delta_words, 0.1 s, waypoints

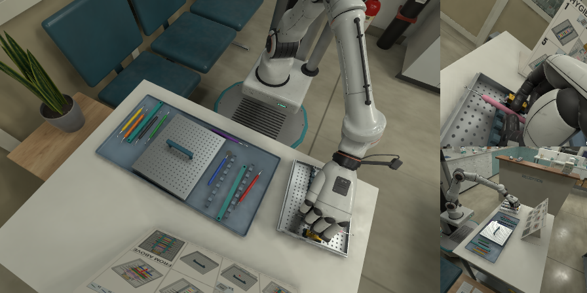R 305 667 108, -10 96 -25, -40 -27 -87, 0, tips 25 51 154, 26 82 157, 9 62 105, -14 58 93, -30 55 84. Base. Camera 682, 4 88 47, 100 -4 0

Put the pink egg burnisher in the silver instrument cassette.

R up 2 open 1t499502500i501495500m500500501r500500501l500500500
